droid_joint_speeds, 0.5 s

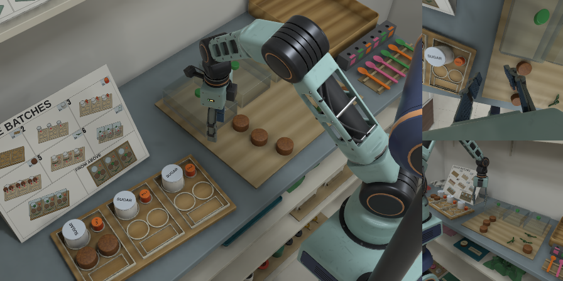R joints -26 37 -31 103 25 47 -47, 518 27 120, -1 0 -100, 51 -86 0, 64. Torso joints 421. Base. Camera -168 673 1251, 46 -42 -79, -67 -74 0

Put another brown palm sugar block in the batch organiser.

[0.43, 0.18, 0.00, -0.13, 0.12, -0.01, -0.30, 0.54, 0.000, 0.000, 0.000, 0.000]
